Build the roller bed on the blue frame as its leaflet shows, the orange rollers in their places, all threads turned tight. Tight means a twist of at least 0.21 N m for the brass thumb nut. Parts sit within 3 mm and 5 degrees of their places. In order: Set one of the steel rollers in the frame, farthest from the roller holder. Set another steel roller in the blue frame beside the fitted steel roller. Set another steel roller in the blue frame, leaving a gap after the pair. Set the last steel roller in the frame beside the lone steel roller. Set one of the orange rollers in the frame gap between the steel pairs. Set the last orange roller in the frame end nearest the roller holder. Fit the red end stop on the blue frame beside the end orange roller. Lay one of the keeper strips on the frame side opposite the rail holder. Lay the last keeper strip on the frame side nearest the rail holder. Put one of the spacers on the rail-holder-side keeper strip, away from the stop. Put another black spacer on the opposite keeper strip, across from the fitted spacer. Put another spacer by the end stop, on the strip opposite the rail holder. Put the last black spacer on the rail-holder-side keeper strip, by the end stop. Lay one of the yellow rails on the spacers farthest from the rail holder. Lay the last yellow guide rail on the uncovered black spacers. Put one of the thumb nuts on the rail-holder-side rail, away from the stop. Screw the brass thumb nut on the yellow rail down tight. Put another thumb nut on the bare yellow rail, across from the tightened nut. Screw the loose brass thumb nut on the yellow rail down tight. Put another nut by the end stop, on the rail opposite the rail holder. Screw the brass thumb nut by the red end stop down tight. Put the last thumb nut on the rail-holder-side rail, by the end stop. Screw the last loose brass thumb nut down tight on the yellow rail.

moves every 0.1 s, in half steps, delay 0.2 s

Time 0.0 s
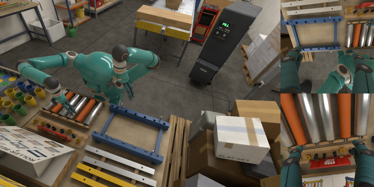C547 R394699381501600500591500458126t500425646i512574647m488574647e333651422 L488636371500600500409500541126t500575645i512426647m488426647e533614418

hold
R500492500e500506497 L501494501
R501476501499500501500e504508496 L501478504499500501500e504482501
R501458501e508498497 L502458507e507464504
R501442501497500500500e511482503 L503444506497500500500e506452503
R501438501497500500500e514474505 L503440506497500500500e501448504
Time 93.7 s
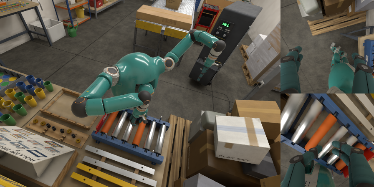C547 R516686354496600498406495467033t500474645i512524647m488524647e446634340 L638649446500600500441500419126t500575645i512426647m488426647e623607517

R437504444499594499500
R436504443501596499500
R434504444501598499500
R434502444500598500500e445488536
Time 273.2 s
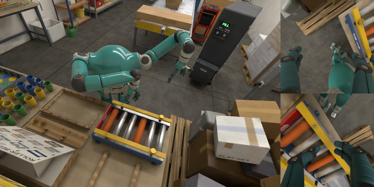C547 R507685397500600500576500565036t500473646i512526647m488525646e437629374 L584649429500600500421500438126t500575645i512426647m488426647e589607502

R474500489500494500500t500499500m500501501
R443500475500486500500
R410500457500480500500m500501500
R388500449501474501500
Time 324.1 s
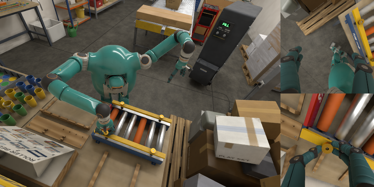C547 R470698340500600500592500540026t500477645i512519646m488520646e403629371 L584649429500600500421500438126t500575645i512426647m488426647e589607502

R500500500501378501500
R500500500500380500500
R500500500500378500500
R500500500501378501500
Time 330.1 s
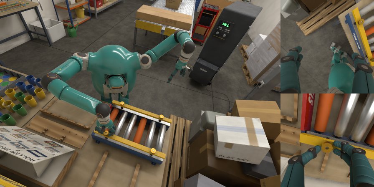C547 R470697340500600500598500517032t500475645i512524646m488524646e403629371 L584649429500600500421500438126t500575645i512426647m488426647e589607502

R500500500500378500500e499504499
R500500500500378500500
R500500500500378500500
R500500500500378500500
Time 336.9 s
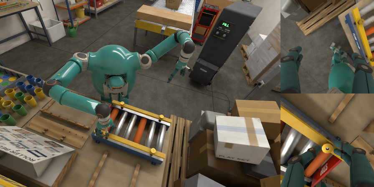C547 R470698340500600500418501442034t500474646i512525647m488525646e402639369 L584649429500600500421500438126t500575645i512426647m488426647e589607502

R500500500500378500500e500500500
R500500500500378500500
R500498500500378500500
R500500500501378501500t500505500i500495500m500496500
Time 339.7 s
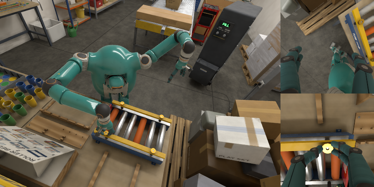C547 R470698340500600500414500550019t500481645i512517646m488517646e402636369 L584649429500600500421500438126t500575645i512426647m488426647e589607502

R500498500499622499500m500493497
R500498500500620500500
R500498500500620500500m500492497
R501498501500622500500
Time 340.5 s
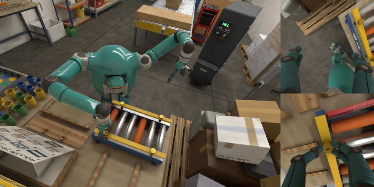C547 R470698340500600500567500574019t500481645i512517646m488517645e403631370 L584649429500600500421500438126t500575645i512426647m488426647e589607502

R501496499500606500500t500499500i500501500m500501500
R501498499500522500500t500498500i500502500m500503500
R501498499500434500500t500497500i500504500m500504500
R500500500500388500500t500497499i500504500m500505500
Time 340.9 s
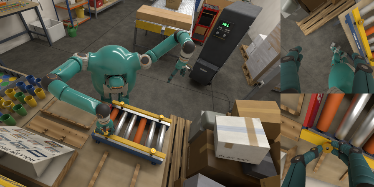C547 R470698340500600501600500507022t500479646i512518646m488518646e404629371 L584649429500600500421500438126t500575645i512426647m488426647e588607502

R500502500500378500500t500497499m500503500
R500502500500378500500
R500502500501380501500t500499500i500503500m500501500
R499500501500380503500m500502501
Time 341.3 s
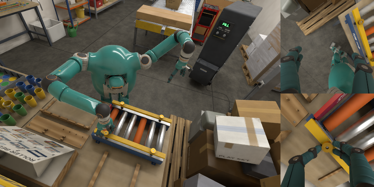C547 R470698340501600500565500576030t500475645i512522647m488522646e403632370 L584649429500600500421500438126t500575645i512426647m488426647e589607502

R499500501500378500500e500504500
R500500500500378500500m500502501
R500500500500378500500t500499500
R501504501501378501500
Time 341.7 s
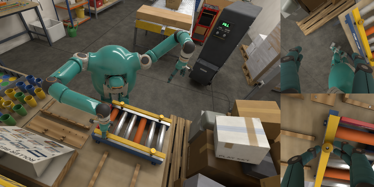C547 R470697340500600500482500598033t500475645i512525647m488524646e403633370 L584649429500600500421500438126t500575645i512426647m488426647e589607502

R500500500501378501500
R500500500500380500500
R500500500500378500500
R500500500500378500500
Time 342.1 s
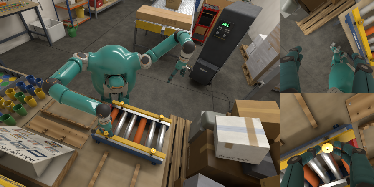C547 R470698340500600500412500548034t500474645i512525647m488524647e402636369 L584649429500600500421500438126t500575645i512426647m488426647e589607502

R500500500500378500500
R500500500501378501500
R500500500501378501500e501500499
R500498500500378500500
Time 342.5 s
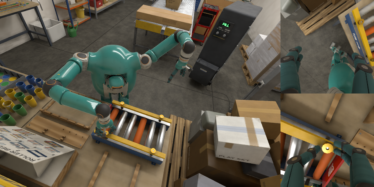C547 R470698340500600500408500462034t500474645i512525647m488524647e402639369 L584649429500600500421500438126t500575645i512426647m488426647e589607502

R500500500500378500500
R500500500500380500500
R500500500501380501500t500503500i500496500m500496500
R500500500501378501500t500504500i500495500m500495500
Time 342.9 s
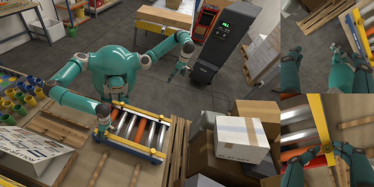C547 R470698340500600500472500404034t500474645i512525647m488524647e402640369 L584649429500600500421500438126t500575645i512426647m488426647e589607502

R500500500500378500500i500495500m500495500
R500502500500378500500t500504500i500495500m500495500
R500500500500394500500t500499500i500495500m500495500
R500500500500478500500i500495500m500495500
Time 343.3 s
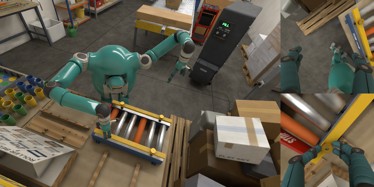C547 R470698340500600500557500418027t500476645i512520647m488520647e402641368 L584649429500600500421500438126t500575645i512426647m488426647e589607502

R500500500500568500500i500495500m500499500e501490501
R500500500500614500500t500501500i500499500m500499500
R499498499500624500500t500512497i500493497m500491497
R497500500500624500500t500523491i500485493m500482493
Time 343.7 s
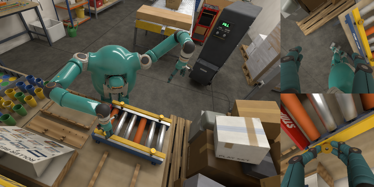C547 R471698340500600500555500416024t500476645i512516647m488518647e402640369 L584649429500600500421500438126t500575645i512426647m488426647e589607502

R497500500500622500500t500530485i500477489m500474488
R497500500499622499500
R499498501499622499500t500528486i500478490m500473488
R499498501500624500500e501486501
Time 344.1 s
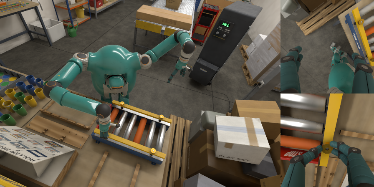C547 R471698340500600500469500405018t500480644i512514646m488517647e402640369 L584649429500600500421500438126t500575645i512426647m488426647e589607502

R499498501500622500500m500473487
R499498501500622500500
R500498503499624499500
R500498503499622499500
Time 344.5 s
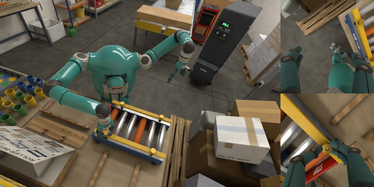C547 R470698340500600500406500465018t500480644i512514646m488517647e402638369 L584649429500600500421500438126t500575645i512426647m488426647e589607502

R501498501499620499500
R503498503499622499500
R503498503499624499500t500526488i500480491m500475489e501484501
R504498501500622497500t500527487m500474488
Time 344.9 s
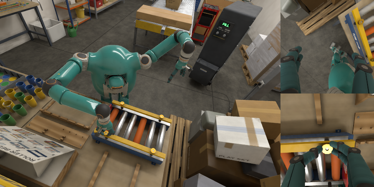C547 R470698340500600500414500552018t500480644i512514646m488517647e402636369 L584649429500600500421500438126t500575645i512426647m488426647e589607502

R503498500499622499500t500528486i500479490m500473487
R503498500499622499500
R504498499499622499500
R504498499499624499500
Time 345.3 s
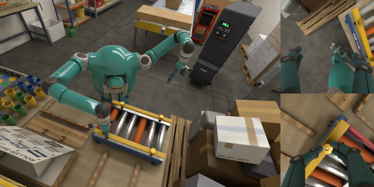C547 R470698340500600500487500599018t500480644i512514646m488517647e402634369 L584649429500600500421500438126t500575645i512426647m488426647e588607502

R503498497499620499500
R503498497499612499500
R503498497497602500500e506482506
R501496496497590500500
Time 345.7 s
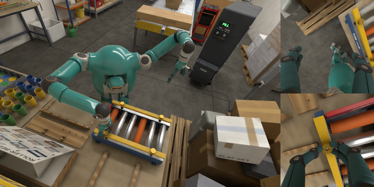C547 R470698341500600501568499573018t500480644i512514646m488517647e403632370 L584649429500600500421500438126t500575645i512426647m488426647e588607502

R501496496500578500500
R501498496500556500500
R500498494497534500500
R500500500500492500500
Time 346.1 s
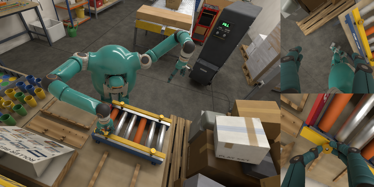C547 R470698341500600501598500521017t500480644i512512645m488517647e403630371 L584649429500600500421500438126t500575645i512426647m488426647e589607502

hold
hold
hold
Ri500481491
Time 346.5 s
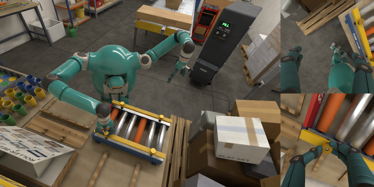C547 R470698341500600501598500521017t500480644i512512645m488517647e403630370 L584649429500600500421500438126t500575645i512426647m488426647e589607502

Rt500520492i500486495m500480492
Rt500506498i500496499m500494498
Rt500499500i500501500m500501500
Rt500498500i500502500m500502500
Rt500497500i500503500m500503500
Rt500496500i500505500m500504500
Rt500493500i500511500m500508499
Rt500495500i500512500m500506499
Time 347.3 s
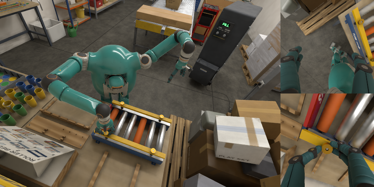C547 R470698341500600501598500521025t500476645i512516646m488521647e403630370 L584649429500600500421500438126t500575645i512426647m488426647e589607502

Rt500499501i500508501m500504500
Ri500503500m500501500
R500494500
R500468500
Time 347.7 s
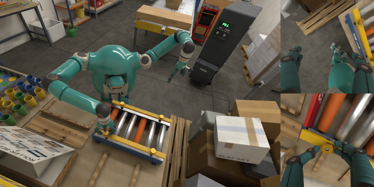C547 R470698341500600501598500521037t500472645i512526647m488527647e403630370 L584649429500600500421500438126t500575645i512426647m488426647e589607502

R500436500
R500410500
R500400500
R500416500
